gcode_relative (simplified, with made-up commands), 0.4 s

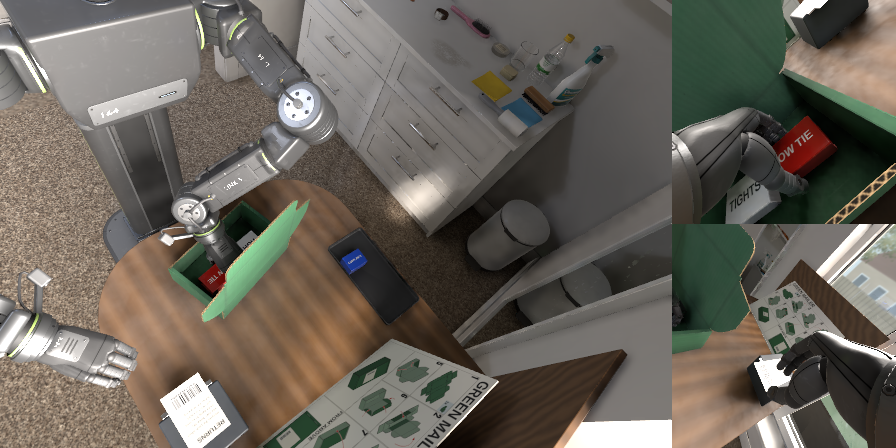R 538 -248 191, 20 16 -97, 75 61 26, 24, tips 13 21 104, 17 57 105, 4 57 105, -10 58 102, -23 60 92. L 442 -11 22, 0 0 -100, -98 -19 0, 62, tips 13 -1 105, 18 -76 106, 2 -76 105, -10 -77 103, -23 -76 91. Base. Camera 747 -154 888, -26 45 -86, 60 77 22

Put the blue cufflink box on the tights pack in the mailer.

T1 G91 G1 X0.0 Y0.0 Z0.0 A0.0 B0.0 C0.0 S23.7
T2 G91 G1 X0.6 Y0.4 Z23.3 A0.0 B0.0 C0.0 S62.8
T2 M100 (middle) 1.0 0.0 0.1
T2 M100 (little) -0.3 -2.5 -1.2
